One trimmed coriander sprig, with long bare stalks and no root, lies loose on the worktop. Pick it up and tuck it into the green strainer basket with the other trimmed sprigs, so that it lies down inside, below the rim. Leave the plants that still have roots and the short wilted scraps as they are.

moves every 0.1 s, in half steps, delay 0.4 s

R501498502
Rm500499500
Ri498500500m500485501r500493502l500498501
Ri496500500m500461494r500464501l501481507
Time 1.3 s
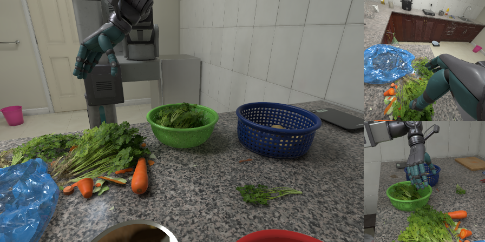C523 R440527395498591458403509523093t515490622i521603619m504605623r487605619l472601598e465485438

Ri495500500m501442477r501442485l504457503
Rm502449466r503439464l509440482
Rm502470470r504461462l509451468
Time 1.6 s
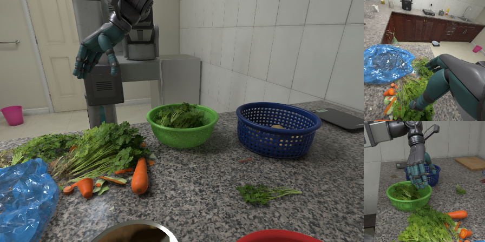C523 R440527395498591458403509523093t515490622i521603619m504602623r487604620l472601599e465484438

Ri499500500r503484472l507474470
Rm501497493r501497489l503492483
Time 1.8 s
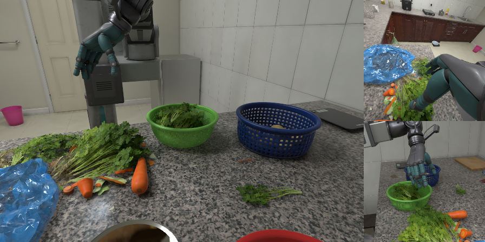C523 R440527395498591458403509523080t515490622i518603619m504567618r487571621l473582605e465484438

Rr500499494l502498493
R518504496500498500500t500504500i500497501
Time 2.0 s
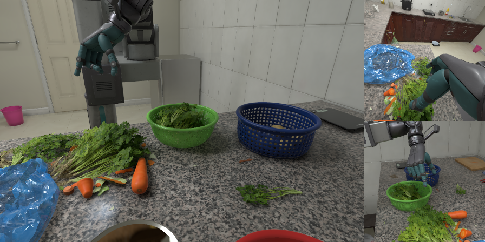C523 R440527395498591458403509523066t515490622i516603619m506538591r491534587l480536582e465484438

R541510488500492503500t500508500i500494502
R567518478499482506500t500510500i500491503
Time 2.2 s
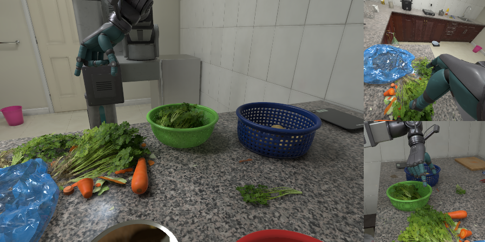C523 R440527395498591458403509523065t515490622i516603619m506537587r491533581l481533572e465484438

R586526471498470507500t500510499i499490502
R601532464492458506500t500510496i499490497
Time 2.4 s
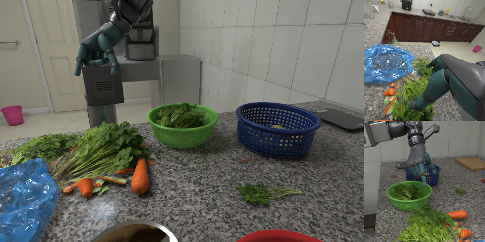C523 R441527394498591458403509522064t515491622i516603619m506537587r491532579l482532571e466485438

R609534461487450505500t500511489i500490492
R613536460481446505500t500510487i500490487
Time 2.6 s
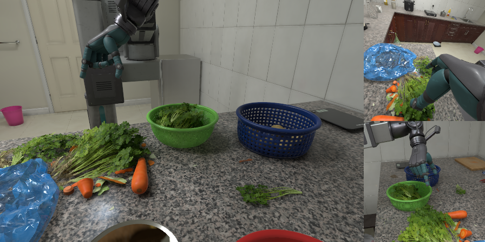C523 R448529392499590457402507516055t515497622i516598620m506537587r491532579l482532570e471487437

R612536461476446501500t501510489i501492488
R612534461472446494500t501506494i501496493
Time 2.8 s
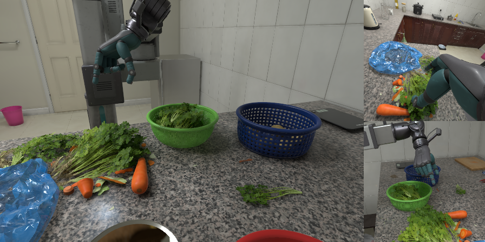C523 R461534387504589455400503497042t515506620i515589620m506537587r491532579l482532570e478490438

R610534462474446490500t500501499i500500501r500499499
R610536462477444487500t500508498i501492498m500499498r500499497l501500498
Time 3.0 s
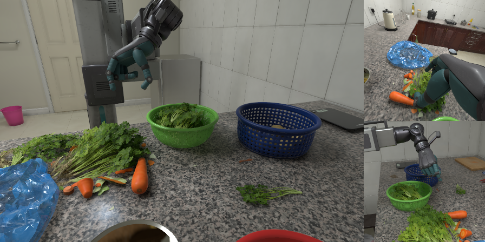C523 R473538382512586450402501478032t515512611i515582612m506537587r491532579l482532570e484496440

R609540461483444485500t500501499i500499497m500499500r500500499l500500501
R610542459492442486500t500505499i500496499m500499499r500500498l501500500
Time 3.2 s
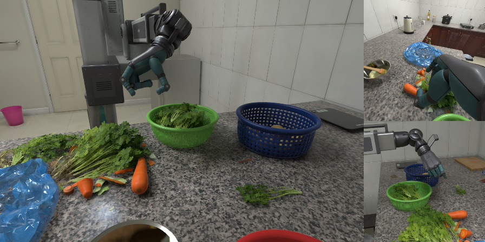C523 R482540379520582447407500464027t516516608i516580607m506537587r491532579l482532570e488501442

R610542459497440490500t501510497i502490495m500499496r500499496l501500498
R608542459504442499500t500498500i500502499m500501501r500499500l500501501
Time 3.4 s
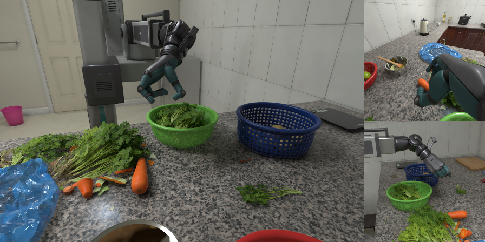C523 R495544375534577446416500446025t516517607i516579609m507537586r491531578l482532570e490507442

R603542460509444508500r500500501
R602542461512446519500m500501503
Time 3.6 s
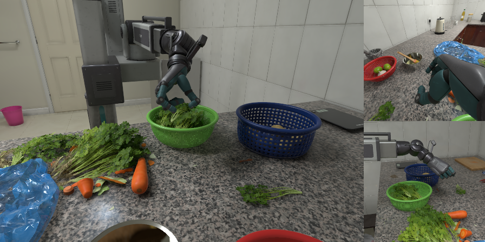C523 R507549370548573452429502430021t516520606i516577606m507536586r491532578l482532570e491512439

R597544465509448528500
R597548468506448533500
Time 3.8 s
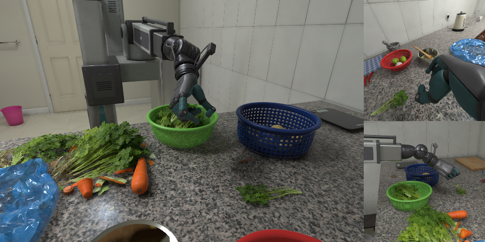C523 R521555365558575468449503414016t516523606i517573605m507536585r491531577l482532569e493515432

R593554470502450532500
R587558472501456527500
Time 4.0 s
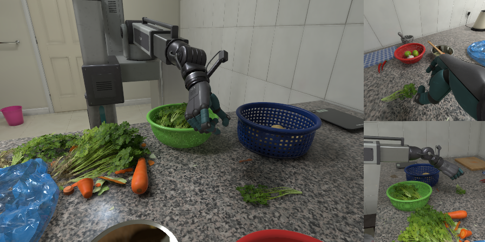C523 R532560362557580482465504406024t516519606i516578605m507537587r491531579l481533570e499517424

R578562477499466521500
R560560486497478512500
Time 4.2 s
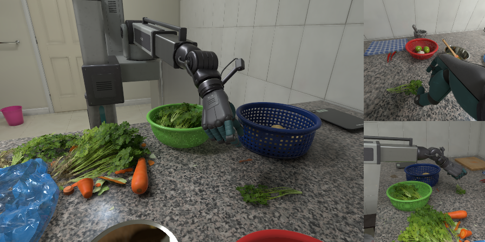C523 R539565360551586491479502402024t516518606i516579605m507536587r491531579l482533570e506519415

R541550494498490507500
R522532498
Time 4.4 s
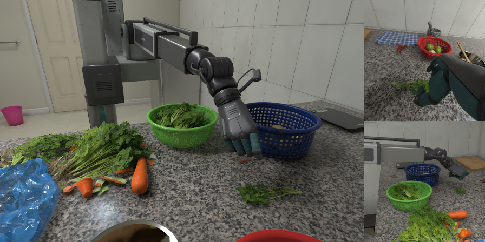C523 R548571357542591499495501400025t516518606i516579605m507536587r491532579l482533570e514523408

R510512500
hold
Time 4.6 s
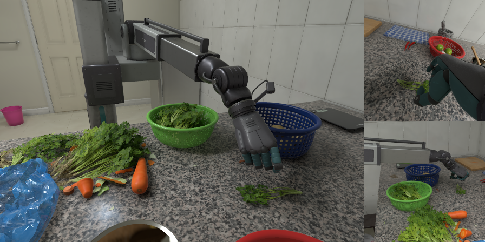C523 R555578355537593502504500400025t516518606i516579605m507536587r491532579l482533570e520528404

R500498503
hold
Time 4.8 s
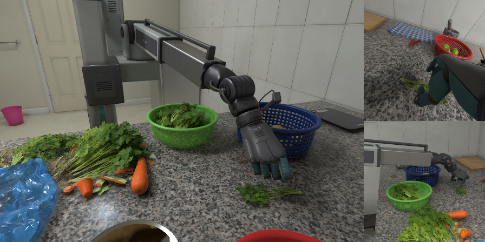C523 R557582355536593502505500400025t516518606i516579605m507536587r491532579l482533570e523531403

hold
hold
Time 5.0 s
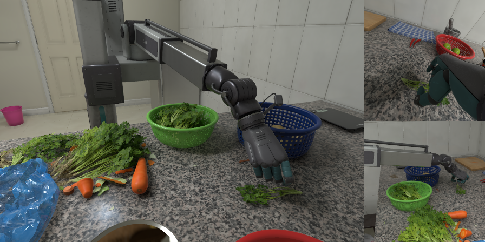C523 R558583355536593502505500400025t516518606i516579605m507536587r491532579l482533570e523532403

R501496502
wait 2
R502500503
R510516503
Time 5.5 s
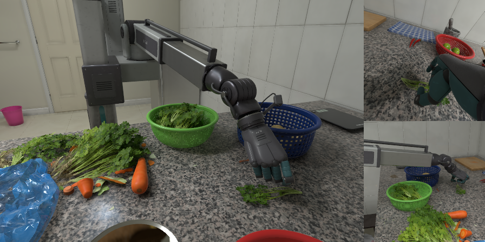C523 R557582355536593502505500400025t516518606i516579605m507536587r491532579l482533570e523532403

R518534501
R517544499
R511544501
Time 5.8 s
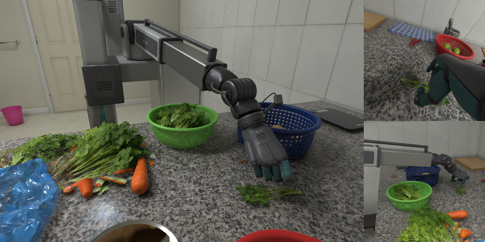C523 R557582355536593502505500400025t516518606i516579605m507536587r491532579l482533570e523531403

R507536502
R502530503
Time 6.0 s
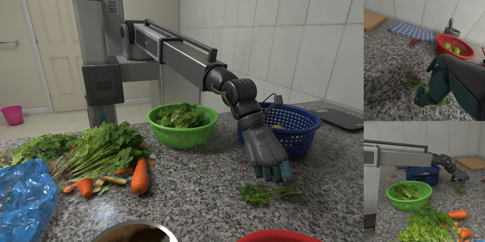C523 R559585355536593502505500400025t516518606i516579605m507536587r491532579l482533570e525535403

R501518502
R501510502t500501499i500498500
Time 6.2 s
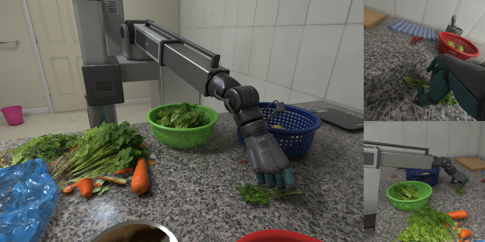C523 R560590354536593502505500400025t516518606i516579605m507536587r491532579l482533570e526539403

R502506503t501504498i501495500
hold
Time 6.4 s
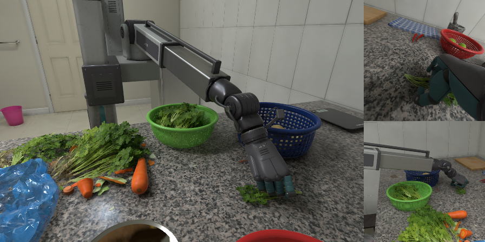C523 R561594354536593502505500400025t516518606i516579605m507536587r491532579l482533570e526542403

R501504502t500504498i500495500
Rt500505499i500495500
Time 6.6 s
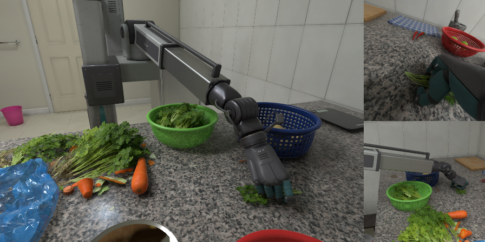C523 R561596354536593502505500400024t516518606i516578605m507536587r491532579l482533570e526543402

Rt500505500i500495500
Rt500501500i500495500
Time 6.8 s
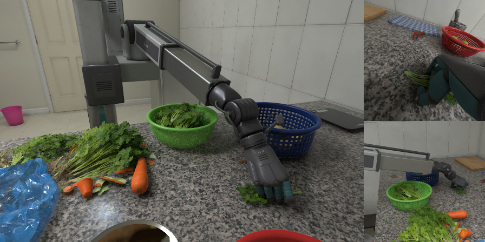C523 R561596354536593502505500400021t517520605i517576605m507536587r491532579l482533570e526543403

R501502502t500499500i501495500
Ri501495500
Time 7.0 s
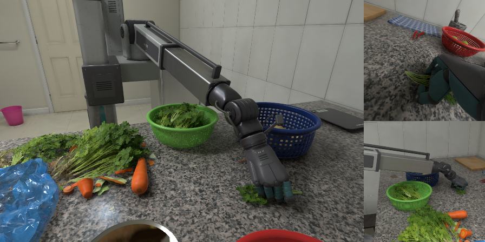C523 R561596354536593502505500400017t517523604i517573605m507536587r491531578l482533570e526543403

Ri501495499
Rt500501499i500499499
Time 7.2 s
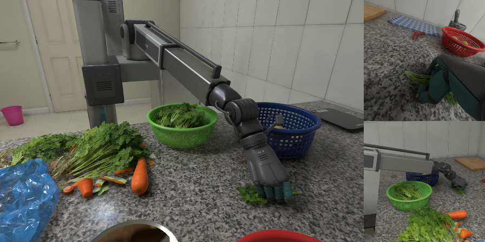C523 R561596354536593501505500400013t517524604i517569605m507536587r491532579l481533570e526543403

Rt500504499i500498498m500499498r500499497l501499499
Rt501506499i501496498m500498496r500499496l502499496
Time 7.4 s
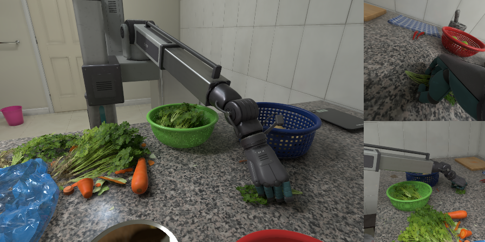C523 R561596354536593502505500400013t517523604i518567605m507536587r491531578l481533570e526543403

Rm500498496
R500500503t500505498i501494498m500498496r501499496l502500496
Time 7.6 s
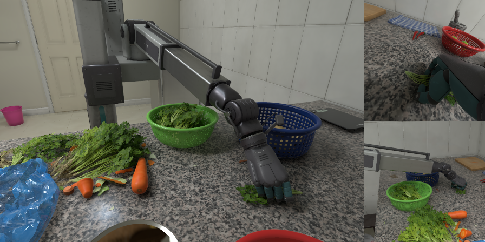C523 R561596354536593501505500400013t517523604i518565605m507536587r491531578l481533570e526543403

Rm500498496r501499496l502499496
R501498502m500498496r500499496l501499496
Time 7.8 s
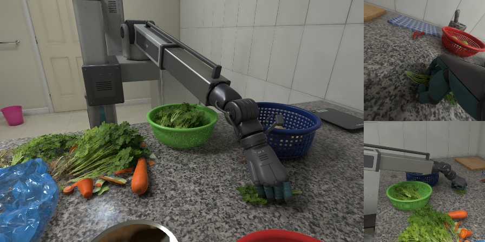C523 R561596354536593502505500400011t517525604i518566605m507536585r491531577l482532569e526543403

R501494502499500498500m500499496r500499496l501499496
R501488504i500496499m500499496r500499496
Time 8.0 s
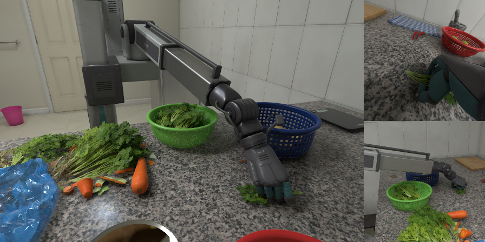C523 R561596354536593502505500400009t518526604i518566605m507535583r491530575l483532566e526543403

R499482506t499501499r500499496
R498470504496500498500i500498499m500500497r500500497l500501500
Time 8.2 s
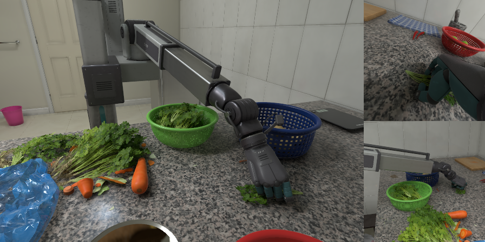C523 R561596354536593502505500400008t518527604i518565605m507533580r492530573l484531564e526543403

R495456507t500499500m500501500l500501501
R488440514495502497500t500501500i500496499m500501501r500501499l500501502
